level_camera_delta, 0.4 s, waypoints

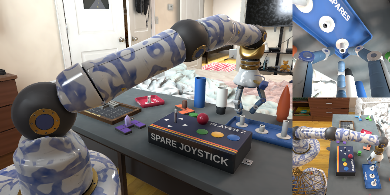R 341 300 746, 0 100 3, -91 -2 41, 35, tips 0 -25 146, 22 13 146, -22 13 146. Base. Camera 367, -1 31 95, 100 4 0

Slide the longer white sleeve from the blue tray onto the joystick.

R500525500499499500500t500500500i500501500m500500500 B500500500
